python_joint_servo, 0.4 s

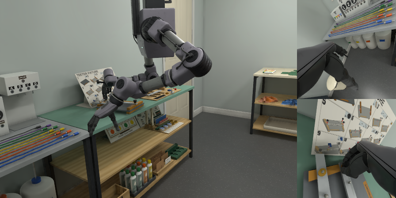R joints -18 18 112 -19 -89 85, 321 -450 73, 2 1 -100, 20 -98 0, 18, tips 15 30 124, 22 62 125, 5 64 126, -12 43 56, -28 40 51. L joints -47 61 130 7 -43 56, 321 390 133, 0 0 -100, -100 0 0, 96, tips 15 12 123, 26 -105 124, 5 -106 125, -16 -106 122, -40 -102 103. Torso joints 638. Base. Camera 284 1428 541, -16 -95 -26, -98 17 -4
right.servo_j([-0.310, 0.318, 1.963, -0.334, -1.558, 1.481])
right.gripper.move(0.018)
right.move_thumb(0.015, 0.030, 0.124)
right.move_index(0.022, 0.062, 0.125)
right.move_middle(0.005, 0.064, 0.126)
right.move_ring(-0.012, 0.043, 0.056)
right.move_little(-0.028, 0.040, 0.051)
left.servo_j([-0.828, 1.072, 2.276, 0.122, -0.757, 0.981])
left.gripper.move(0.096)
left.move_thumb(0.015, 0.012, 0.123)
left.move_index(0.026, -0.105, 0.124)
left.move_middle(0.005, -0.106, 0.125)
left.move_ring(-0.016, -0.106, 0.122)
left.move_little(-0.040, -0.102, 0.103)
torso.move(0.638)
base.move(0.000, 0.000, 0.000)

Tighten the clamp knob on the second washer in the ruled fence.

right.servo_j([-0.204, 0.259, 1.885, -0.391, -1.744, 1.650])
right.gripper.move(0.003)
right.move_thumb(0.016, 0.042, 0.120)
right.move_index(0.021, 0.056, 0.123)
right.move_middle(0.005, 0.056, 0.122)
right.move_little(-0.027, 0.040, 0.051)
left.servo_j([-0.832, 1.081, 2.275, 0.120, -0.751, 0.991])
